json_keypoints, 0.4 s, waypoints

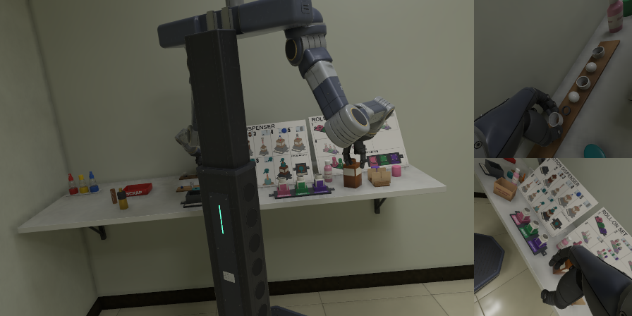R 304 -274 141, 0 0 -100, 49 87 0, 49, tips 15 15 124, 24 79 126, 7 79 125, -10 40 66, -22 39 59. L 371 554 30, 0 0 -100, -99 -12 0, 24, tips 15 -26 124, 24 -65 125, 6 -65 125, -10 -40 65, -21 -39 58. Base. Camera -987 -716 532, 77 59 -24, 58 -80 -12
{"right": {"points": [304.3, -274.3, 261.1, 287.3, -304.3, 141.0, 321.4, -243.9, 141.1], "thumb": [14.9, 14.6, 124.3], "index": [23.9, 78.5, 125.8], "middle": [6.7, 79.2, 125.5], "ring": [-9.8, 40.0, 65.9], "little": [-21.5, 39.4, 59.4]}, "left": {"points": [371.5, 553.6, 150.4, 349.6, 550.8, 30.4, 393.3, 556.2, 30.3], "thumb": [15.2, -26.3, 124.2], "index": [23.6, -65.1, 125.4], "middle": [6.1, -65.5, 125.2], "ring": [-9.9, -40.1, 64.6], "little": [-21.1, -39.1, 58.1]}, "base": [0.0, 0.0, 0.000]}

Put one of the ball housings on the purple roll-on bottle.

{"right": {"thumb": [14.9, 14.7, 124.3], "index": [23.9, 78.3, 125.8], "middle": [6.6, 79.3, 125.5], "ring": [-9.8, 40.1, 65.4], "little": [-21.3, 39.4, 59.5]}, "left": {"points": [374.1, 527.6, 229.1, 360.9, 527.0, 108.9, 389.9, 529.1, 109.2], "thumb": [16.1, -35.6, 122.1], "index": [22.7, -60.1, 123.4], "middle": [6.1, -61.5, 123.2], "ring": [-9.9, -40.0, 60.6], "little": [-19.9, -40.1, 54.3]}}
